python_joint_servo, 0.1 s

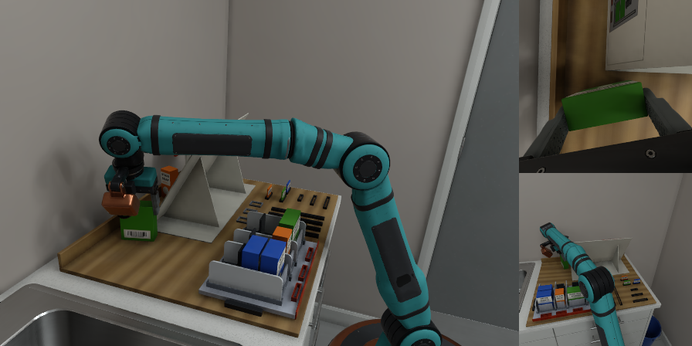R joints -7 20 69 -17 92 -83, 854 32 102, 0 -30 -95, -100 0 0, 85. Base. Camera 561 901 554, -1 -93 -36, -100 -1 6
arm.servo_j([-0.124, 0.353, 1.213, -0.301, 1.612, -1.453])
arm.gripper.move(0.085)
base.move(0.000, 0.000, 0.000)

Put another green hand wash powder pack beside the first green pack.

arm.servo_j([-0.145, 0.348, 1.178, -0.295, 1.688, -1.340])
arm.gripper.move(0.083)
